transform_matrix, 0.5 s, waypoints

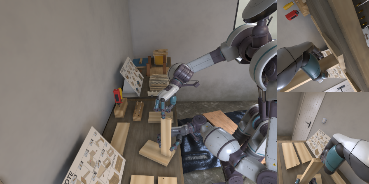R 543 237 1133, 18 30 -94, 73 59 33, 0, tips 30 55 100, 26 57 152, 9 54 93. L 531 240 920, 45 89 -9, -89 46 3, 48, tips 21 -23 153, 30 -92 154, 6 -92 154. Base. Camera 531 980 1704, 15 -86 -49, -99 -12 -9
right matrix: -0.655 0.733 0.184 0.543 0.747 0.593 0.300 0.237 0.111 0.334 -0.936 1.133; gripper: 0.000; thumb: 0.030 0.055 0.100; index: 0.026 0.057 0.152; middle: 0.009 0.054 0.093
left matrix: -0.066 -0.889 0.453 0.531 -0.065 0.457 0.887 0.240 -0.996 0.029 -0.088 0.920; gripper: 0.048; thumb: 0.021 -0.023 0.153; index: 0.030 -0.092 0.154; middle: 0.006 -0.092 0.154
base: 0.000 0.000 0.000

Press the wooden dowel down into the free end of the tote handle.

right matrix: -0.648 0.739 0.181 0.545 0.754 0.592 0.283 0.235 0.102 0.320 -0.942 1.115; index: 0.027 0.055 0.152
left matrix: -0.067 -0.890 0.451 0.532 -0.052 0.455 0.889 0.243 -0.996 0.036 -0.077 0.917; gripper: 0.033; thumb: 0.026 -0.065 0.140; index: 0.030 -0.064 0.146; middle: 0.007 -0.078 0.151
